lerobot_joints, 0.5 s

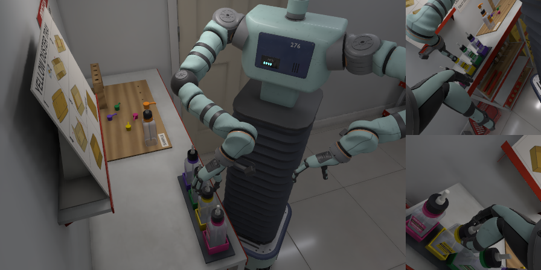R joints 70 19 -71 76 82 -126 157, 526 -50 171, 0 0 -100, 70 -72 0, 29, tips 13 18 104, 18 60 106, 3 59 105. L joints 66 85 -91 131 78 -30 14, 337 211 182, 0 0 -100, -50 87 0, 81, tips 13 10 103, 18 -89 104, 3 -90 105. Torso joints 401. Base. Camera 1042 192 879, -68 -34 -65, -46 89 1
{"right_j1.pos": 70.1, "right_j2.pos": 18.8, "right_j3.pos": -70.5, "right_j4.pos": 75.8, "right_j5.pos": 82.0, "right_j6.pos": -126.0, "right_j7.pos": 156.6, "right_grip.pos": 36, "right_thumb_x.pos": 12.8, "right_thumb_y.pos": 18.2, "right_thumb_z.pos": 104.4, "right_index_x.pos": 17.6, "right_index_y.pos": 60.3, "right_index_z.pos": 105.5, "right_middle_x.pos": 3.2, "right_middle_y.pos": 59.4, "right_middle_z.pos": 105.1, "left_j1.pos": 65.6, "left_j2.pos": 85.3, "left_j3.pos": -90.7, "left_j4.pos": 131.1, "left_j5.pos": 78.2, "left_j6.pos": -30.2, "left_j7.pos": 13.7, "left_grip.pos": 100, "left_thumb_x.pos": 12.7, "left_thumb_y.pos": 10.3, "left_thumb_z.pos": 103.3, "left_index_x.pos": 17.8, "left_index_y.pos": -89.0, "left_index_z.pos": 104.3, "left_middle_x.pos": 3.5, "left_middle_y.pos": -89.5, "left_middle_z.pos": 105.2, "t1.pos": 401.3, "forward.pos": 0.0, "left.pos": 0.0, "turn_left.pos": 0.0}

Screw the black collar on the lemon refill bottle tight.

{"right_j1.pos": 69.2, "right_j2.pos": 21.4, "right_j3.pos": -70.7, "right_j4.pos": 80.0, "right_j5.pos": 77.5, "right_j6.pos": -120.9, "right_j7.pos": 148.1, "right_grip.pos": 43, "right_thumb_x.pos": 12.3, "right_thumb_y.pos": 15.1, "right_thumb_z.pos": 104.5, "right_index_x.pos": 17.8, "right_index_y.pos": 64.5, "right_index_z.pos": 105.6, "right_middle_x.pos": 3.2, "right_middle_y.pos": 62.5, "right_middle_z.pos": 105.1, "left_j1.pos": 65.6, "left_j2.pos": 85.3, "left_j3.pos": -90.7, "left_j4.pos": 131.1, "left_j5.pos": 78.2, "left_j6.pos": -30.3, "left_j7.pos": 13.8, "left_grip.pos": 100, "left_thumb_x.pos": 12.7, "left_thumb_y.pos": 10.3, "left_thumb_z.pos": 103.3, "left_index_x.pos": 17.8, "left_index_y.pos": -89.0, "left_index_z.pos": 104.3, "left_middle_x.pos": 3.5, "left_middle_y.pos": -89.5, "left_middle_z.pos": 105.2, "t1.pos": 401.2, "forward.pos": 0.0, "left.pos": 0.0, "turn_left.pos": 0.0}
